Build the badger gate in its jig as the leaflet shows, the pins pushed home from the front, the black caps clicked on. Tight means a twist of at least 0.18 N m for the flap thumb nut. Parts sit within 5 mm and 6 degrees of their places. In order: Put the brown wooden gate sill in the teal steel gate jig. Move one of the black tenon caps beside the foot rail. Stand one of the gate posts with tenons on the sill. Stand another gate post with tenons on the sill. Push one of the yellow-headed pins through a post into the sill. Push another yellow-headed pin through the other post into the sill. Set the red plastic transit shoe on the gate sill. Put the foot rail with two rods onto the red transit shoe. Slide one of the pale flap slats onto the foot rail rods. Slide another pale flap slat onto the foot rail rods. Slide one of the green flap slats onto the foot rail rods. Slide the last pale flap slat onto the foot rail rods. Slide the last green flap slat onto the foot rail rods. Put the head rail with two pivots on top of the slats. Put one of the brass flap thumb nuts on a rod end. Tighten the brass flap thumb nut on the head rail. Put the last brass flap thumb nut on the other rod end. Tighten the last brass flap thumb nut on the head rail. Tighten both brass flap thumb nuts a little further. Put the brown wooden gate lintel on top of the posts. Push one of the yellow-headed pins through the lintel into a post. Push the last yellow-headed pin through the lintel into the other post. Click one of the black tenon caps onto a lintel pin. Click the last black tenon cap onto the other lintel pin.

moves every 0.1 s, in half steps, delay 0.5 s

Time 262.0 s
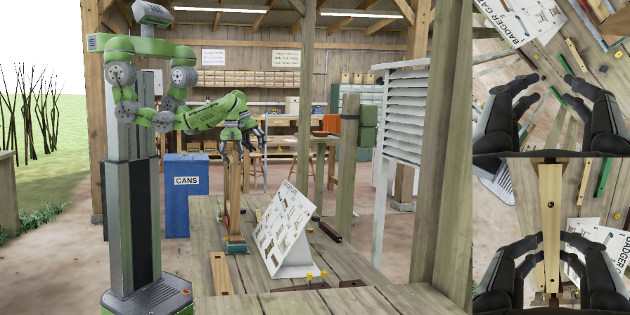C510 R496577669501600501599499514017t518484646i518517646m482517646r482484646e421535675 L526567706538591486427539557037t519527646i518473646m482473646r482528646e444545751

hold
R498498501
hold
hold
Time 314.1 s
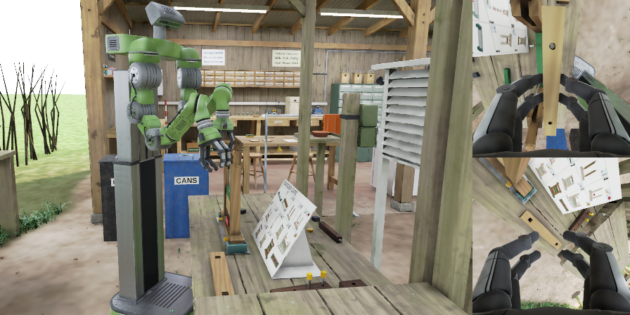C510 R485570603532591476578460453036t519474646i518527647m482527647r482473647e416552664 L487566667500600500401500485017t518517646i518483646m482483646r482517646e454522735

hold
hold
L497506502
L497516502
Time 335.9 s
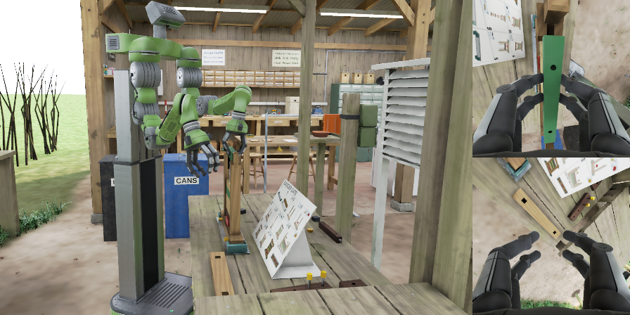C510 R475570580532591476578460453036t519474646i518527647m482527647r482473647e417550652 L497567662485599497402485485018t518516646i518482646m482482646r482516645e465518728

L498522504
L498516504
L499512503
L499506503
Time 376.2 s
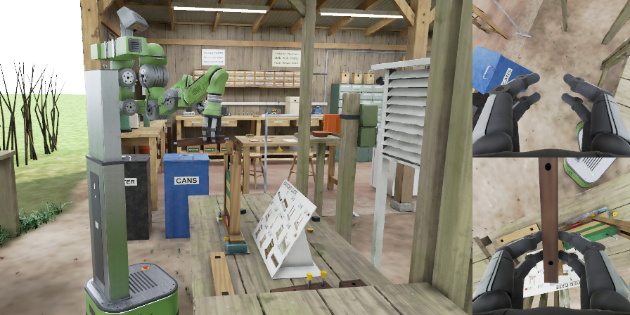C510 R475549638490599496524506597017t519483646i518516646m482517646r482484646e431510694 L442537913537582544548524416037t518527647i518474646m482474646r482526646e369525840

R504516520502536502500e504502504
R504516522502536502500e506502503
R504516520502538502500e506506501
R504518520502538504500e506508501
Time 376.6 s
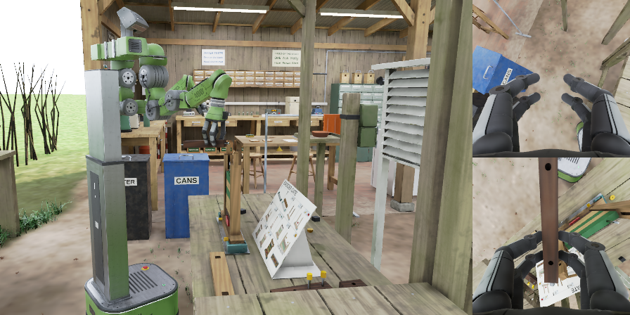C510 R477553643487599501550506586017t519483646i518516646m482517646r482484646e432511695 L442537913537582544548523416037t518527647i518474646m482474646r482526646e369525840

R504518520504536504500e504508502
R504518520504536502500e502506502
R504518518502538502500e500506504
R504516520502538502500e500508504
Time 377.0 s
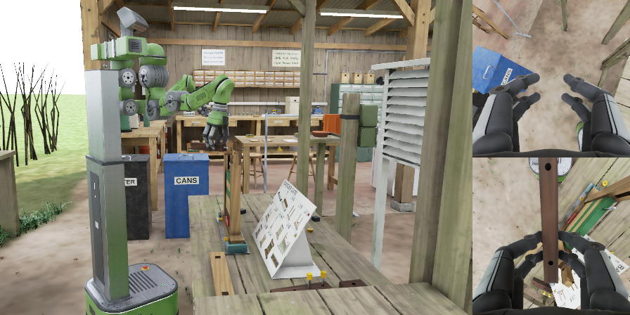C510 R479558647486599506572506569017t519483646i518516646m482517646r482484646e433512695 L442537913537582544548523416037t518527647i518474646m482474646r482526646e369525840

R504516520502536502500e500510504
R504512516502530502500e500508502
R501510512502524502500e500504502
R499504508e500502502
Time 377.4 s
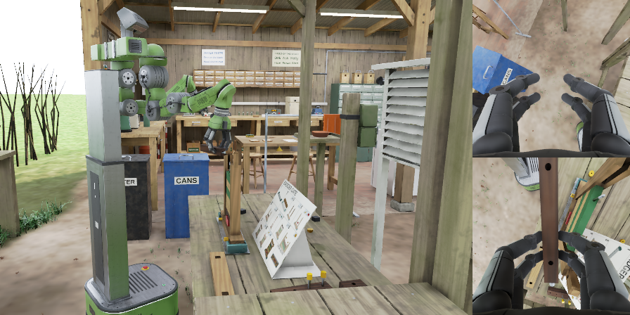C510 R480562651486598512588506546017t519483646i518516646m482517646r482484646e433514696 L442537913537582544548524416037t518527647i518474646m482474646r482526646e370525840

R498500502500504500500
hold
R496496500
hold
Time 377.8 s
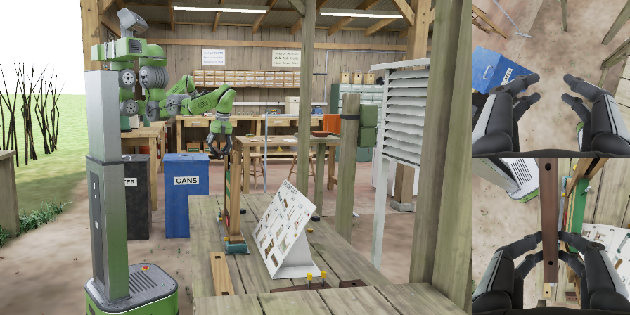C510 R482566655489598517597508522017t519483646i518516646m482517646r482484646e433516697 L441537913537582544548523416037t518527647i518474646m482474646r482526646e370525840

R498498502
R506498503
R519498504
R531500505e523490494
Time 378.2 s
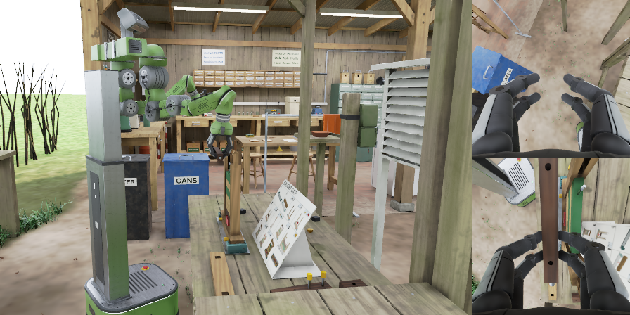C510 R483567656489598518598508515017t519483646i518516646m482517646r482484646e433517697 L442537913537582544548523416037t518527647i518474646m482474646r482526646e370525840

R539500506502500500500
R543500510
R541500510
R535498506500498498500
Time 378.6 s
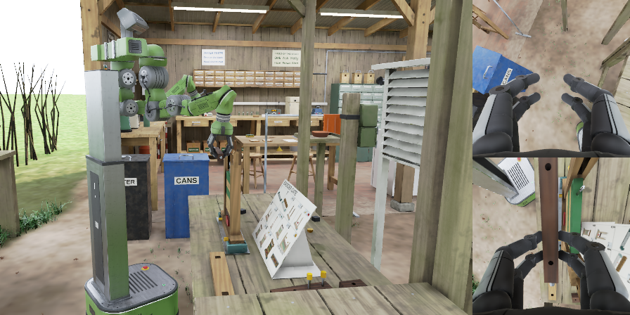C510 R483567656489598518598508516017t519483646i518516646m482517646r482484646e434517697 L441537913537582544548523416037t518527647i518474646m482474646r482526646e370525840

R523498506
R508498503
hold
R496496500
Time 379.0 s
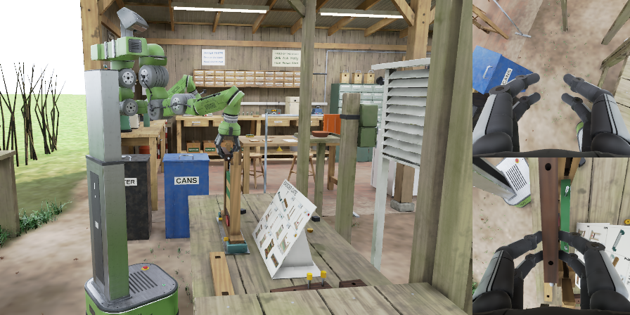C510 R492568658488598519598509516017t519483646i518516646m482517646r482484646e440515695 L442537913537582544548523416037t518527647i518474646m482474646r482526646e369525840

hold
hold
R498504500
R498510498500502500500
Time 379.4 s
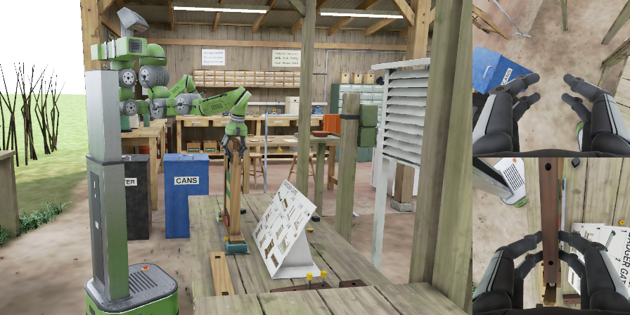C510 R498568659488598519598508517017t519483646i518516646m482517646r482484646e444515694 L442537913537582544548523416037t518527647i518474646m482474646r482526646e369525840

R498516498
R498520500
R496522502
R496522500
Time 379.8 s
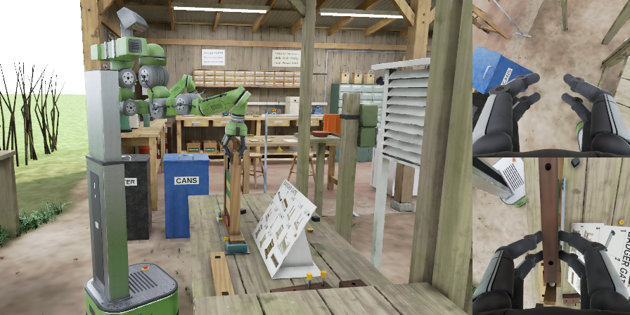C510 R498568659489598519598508517017t519483646i518516646m482517646r482484646e444515694 L441537913537582544548523416037t518527647i518474646m482474646r482526646e369525840

R496518500
R496514500
R496512500
R498508500
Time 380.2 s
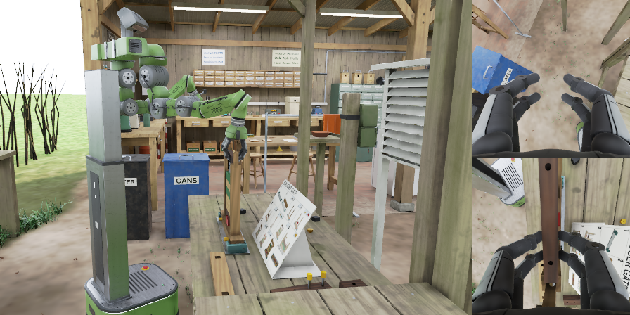C510 R498572658489598519598508516017t519483646i518516646m482517646r482484646e444518694 L442537913537582544548523416037t518527647i518474646m482474646r482526646e369525840

R498502500
hold
hold
hold
